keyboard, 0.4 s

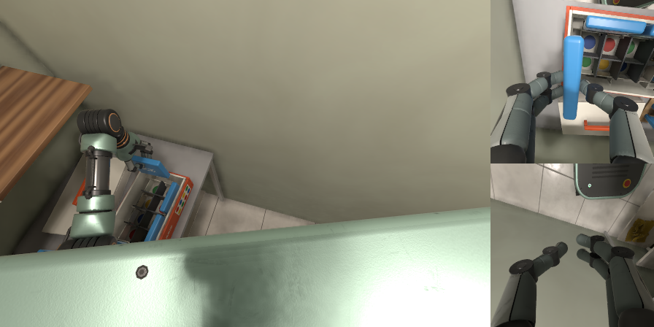R 224 832 92, -2 99 15, -99 0 -10, 12, tips 0 -15 146, 12 14 147, -12 14 147. L -356 658 335, 1 100 7, -22 7 -97, 15, tips 0 16 144, 12 -17 146, -12 -17 146. Base. Camera 1686, 0 90 44, 100 0 0

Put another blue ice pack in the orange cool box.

L> d10 w4 e3 x15 index 0 1 -1 middle 0 1 0
